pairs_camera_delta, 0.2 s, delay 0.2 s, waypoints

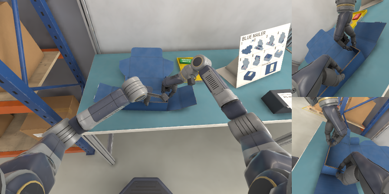R 114 -4 704, -6 76 64, -95 -23 19, 0, tips 15 38 124, 17 56 125, 7 45 63, -10 43 56, -22 41 51. L 5 31 660, -1 65 76, -28 73 -63, 0, tips 16 -42 123, 16 -53 125, 6 -44 65, -9 -41 57, -21 -40 52. Base. Head 0 52. Camera 1508, 0 -62 -79

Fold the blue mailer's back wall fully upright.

R: position x=+4 y=-27 z=-20 rotation rx=+0.3 ry=-0.2 rz=+0.1 grip=+42 thumb thumb_x=+0 thumb_y=-33 thumb_z=+0 index index_x=-1 index_y=+33 index_z=+0 middle middle_x=+0 middle_y=-2 middle_z=+9 ring ring_x=+0 ring_y=-3 ring_z=+7 little little_x=+0 little_y=-2 little_z=+6 | L: position x=+0 y=+3 z=+4 rotation rx=-0.3 ry=+0.3 rz=+0.9 thumb thumb_x=+3 thumb_y=-31 thumb_z=-17 index index_x=+7 index_y=+33 index_z=-19 middle middle_x=+0 middle_y=-1 middle_z=-2 ring ring_x=-1 ring_y=-1 ring_z=-1 little little_x=+0 little_y=-1 little_z=-1 | base forward=+0 left=+0 turn_left=+0.0
